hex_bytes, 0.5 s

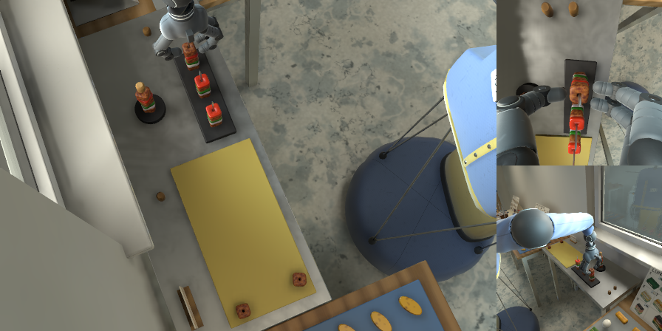R -145 1237 662, -1 100 1, 93 0 38, 40, tips 0 -32 159, 15 30 160, -15 30 160. Base. Camera 1342, 0 96 28, 100 0 0

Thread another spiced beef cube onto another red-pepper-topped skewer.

6C07C85A7800800800BC6800800800800800800800800800800800800
